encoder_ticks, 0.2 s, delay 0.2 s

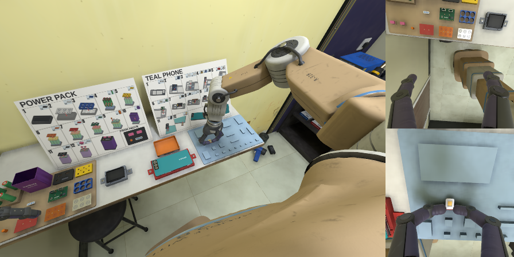R joints 88 35 -126 84 -52 1 -122, 404 -329 9, 0 0 -100, -14 -99 0, 11, tips 0 -14 130, 0 13 131. L joints 132 44 -129 124 -67 19 -105, 329 308 235, 0 0 -100, 0 -100 0, 126, tips 0 75 146, 0 -74 147. Torso joints 553. Base. Head -30 50. Camera 85 -39 619, 55 -33 -77, -51 -86 0
3047,2444,611,2998,1459,2065,660,11,0,-14,130,0,13,131,3546,2543,585,3464,1284,2264,852,126,0,75,146,0,-74,147,553,0,0,2048,1702,2614

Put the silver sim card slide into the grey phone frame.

3051,2446,612,3003,1456,2065,661,0,0,-12,128,0,8,129,3546,2543,585,3464,1284,2264,852,126,0,75,146,0,-74,147,553,0,0,2048,1702,2614
